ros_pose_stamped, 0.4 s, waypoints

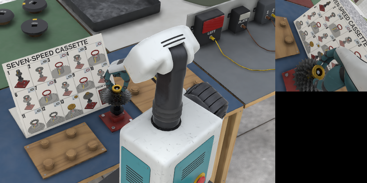R 506 -341 167, 1 0 -100, 90 43 1, 34, tips 15 23 125, 24 72 125, 6 72 125, -10 42 59, -22 40 54. Base. Camera -472 590 1296, 52 -56 -65, -71 -70 3
pose: {position: {x: 0.5063, y: -0.3412, z: 0.1672}, orientation: {x: 0.532, y: 0.847, z: 0.004, w: 0.005}}
gripper: {position: 0.0342}
thumb: {thumb_x: 0.0150, thumb_y: 0.0229, thumb_z: 0.1246}
index: {index_x: 0.0244, index_y: 0.0720, index_z: 0.1252}
middle: {middle_x: 0.0063, middle_y: 0.0722, middle_z: 0.1250}
ring: {ring_x: -0.0097, ring_y: 0.0418, ring_z: 0.0592}
little: {little_x: -0.0217, little_y: 0.0403, little_z: 0.0538}
base: {forward: 0.0000, left: 0.0000, turn_left: 0.000}

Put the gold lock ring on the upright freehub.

pose: {position: {x: 0.5055, y: -0.3405, z: 0.1675}, orientation: {x: 0.752, y: 0.660, z: 0.004, w: 0.004}}
gripper: {position: 0.0191}
thumb: {thumb_x: 0.0160, thumb_y: 0.0294, thumb_z: 0.1235}
index: {index_x: 0.0237, index_y: 0.0686, index_z: 0.1246}
middle: {middle_x: 0.0063, middle_y: 0.0696, middle_z: 0.1243}
ring: {ring_x: -0.0098, ring_y: 0.0419, ring_z: 0.0591}
little: {little_x: -0.0214, little_y: 0.0403, little_z: 0.0537}
base: {forward: 0.0000, left: -0.0002, turn_left: 0.000}
